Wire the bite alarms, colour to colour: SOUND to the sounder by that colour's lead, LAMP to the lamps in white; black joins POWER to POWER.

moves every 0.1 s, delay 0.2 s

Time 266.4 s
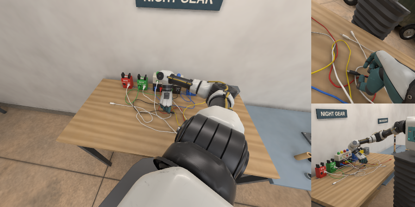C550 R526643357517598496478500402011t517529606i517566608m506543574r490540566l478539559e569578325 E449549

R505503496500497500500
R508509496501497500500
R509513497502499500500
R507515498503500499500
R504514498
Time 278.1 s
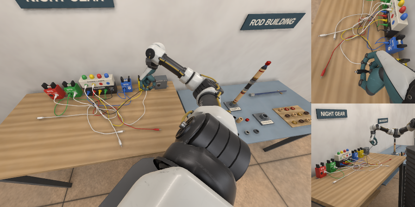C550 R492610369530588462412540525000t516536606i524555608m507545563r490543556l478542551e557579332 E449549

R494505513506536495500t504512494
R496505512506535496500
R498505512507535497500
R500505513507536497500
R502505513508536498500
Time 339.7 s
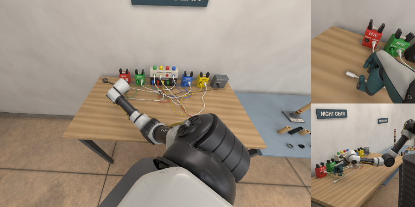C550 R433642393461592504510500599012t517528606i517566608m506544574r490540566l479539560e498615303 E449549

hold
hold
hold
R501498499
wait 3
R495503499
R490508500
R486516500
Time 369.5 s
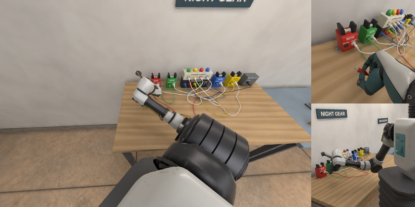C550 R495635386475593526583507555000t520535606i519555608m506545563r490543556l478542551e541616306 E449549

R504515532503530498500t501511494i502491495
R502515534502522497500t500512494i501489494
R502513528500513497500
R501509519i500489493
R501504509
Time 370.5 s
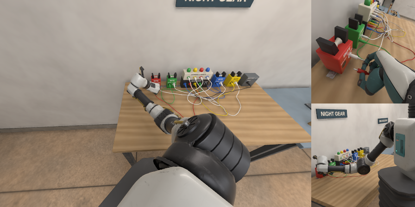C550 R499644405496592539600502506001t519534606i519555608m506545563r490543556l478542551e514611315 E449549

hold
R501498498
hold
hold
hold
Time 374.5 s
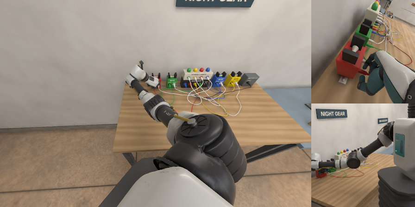C550 R497641415500595531600500500012t516527607i517564608m506544565r490542558l478540553e501597325 E449549

R470461460514489497500i500498500m500500505l500500503
R466462457516487497500m500500504r500500502l500500502
R465465454516487498500t500493500i499506500r500500502
R465468451515489499500t498485505i497518507r500500502
R465469450513490500500t498481513i497525517r500500502l500500501
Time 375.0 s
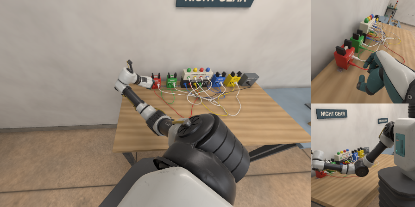C550 R485624398499588547599494515012t517528606i517566607m507544574r490541563l478539558e504611313 E449549

R468472454510492500500t499474516i499529515
R471476460508494500500t500474511r500499501
R478482470506496500500t502482503i502510499
R485487479t500493499i501504499
R492492489502499500500t499497499
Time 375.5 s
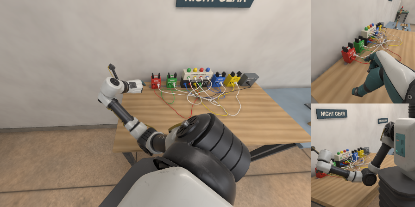C550 R470611378491578561596489527066t516492624i515602625m506544574r490540566l478539559e495619293 E449549

hold
hold
hold
hold
hold
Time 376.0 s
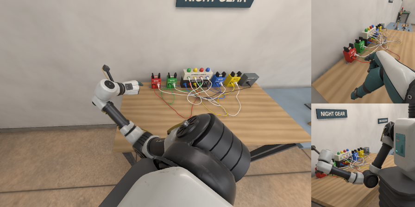C550 R467609374491577563595489528072t515488623i516605624m506544574r490540566l478539559e491619288 E449549

hold
hold
hold
hold
hold
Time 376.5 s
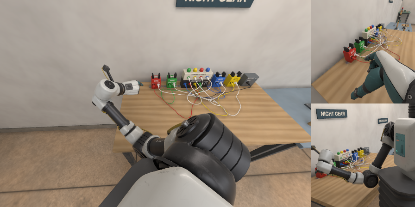C550 R467609374491577563595489528072t515488623i516606624m506544574r490540566l478539559e491619288 E449549

done
